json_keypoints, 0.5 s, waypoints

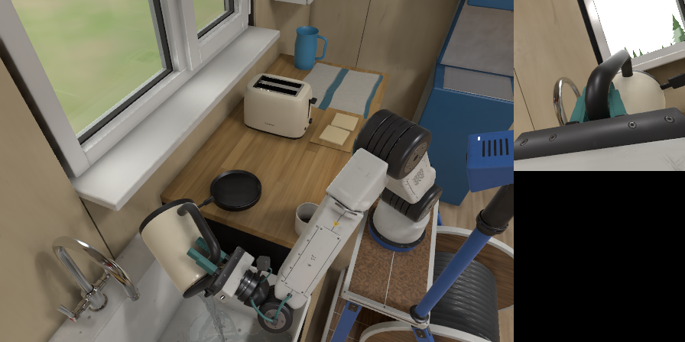R 680 455 242, 90 -7 42, -3 -99 -11, 24. Camera 385 789 900, 29 -65 -70, -92 -40 0
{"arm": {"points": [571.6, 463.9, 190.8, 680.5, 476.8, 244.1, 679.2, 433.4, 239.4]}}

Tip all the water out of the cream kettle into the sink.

{"arm": {"points": [572.9, 463.5, 188.1, 678.7, 466.4, 245.6, 678.2, 446.1, 243.9]}}
